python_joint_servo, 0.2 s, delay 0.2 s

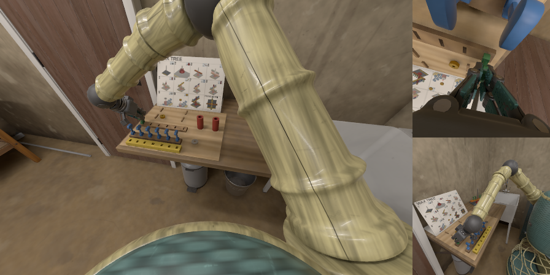R joints 133 -17 52 86 -80 -60 109, 751 302 69, 62 -15 -77, 24 97 0, 7. Torso joints 465. Base. Camera 133 -5 478, 72 -4 -69, -6 -100 0
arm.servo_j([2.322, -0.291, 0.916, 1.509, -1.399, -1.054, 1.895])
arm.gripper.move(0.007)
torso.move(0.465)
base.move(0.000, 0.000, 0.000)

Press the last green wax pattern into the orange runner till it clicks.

arm.servo_j([2.355, -0.244, 0.927, 1.529, -1.379, -1.078, 1.872])
arm.gripper.move(0.000)
